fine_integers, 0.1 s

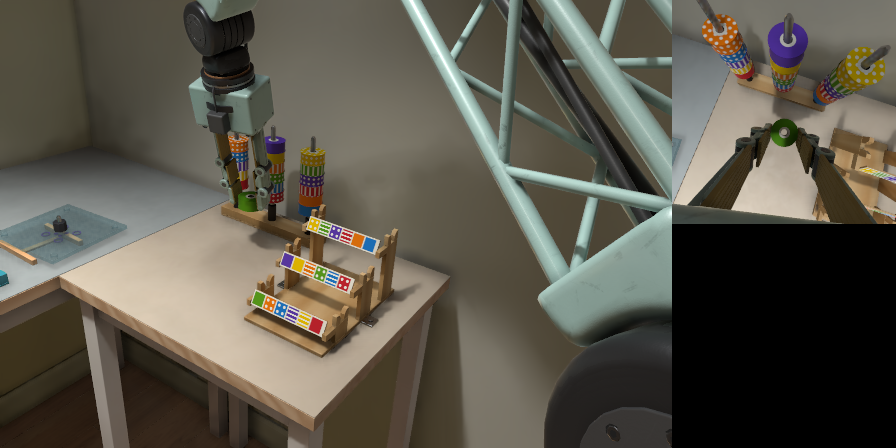R 799 -523 139, 5 -25 -97, -98 -19 0, 49. Base. Camera 100 252 596, 48 -76 -44, -83 -56 7
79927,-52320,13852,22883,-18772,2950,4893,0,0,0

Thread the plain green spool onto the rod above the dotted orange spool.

82866,-54072,17681,22866,-18762,2990,4635,-4,-10,-1
